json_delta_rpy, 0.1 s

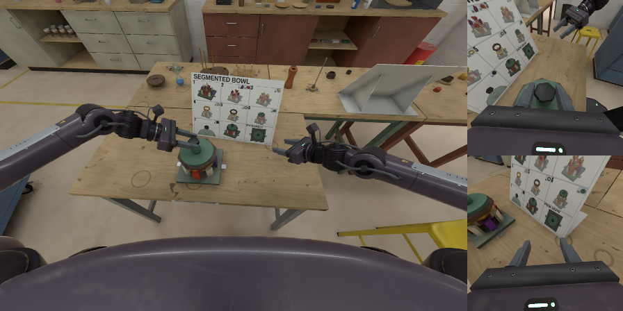R 510 -194 140, 64 51 -58, 62 -78 0, 60. L 499 151 184, 16 -81 -56, -98 -19 0, 42. Base. Head 0 56. Camera 126 0 642, 56 0 -83, 0 -100 0

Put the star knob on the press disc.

{"left": {"position": {"x": 0.1, "y": -0.1, "z": -1.0}, "grip": 0.29}}
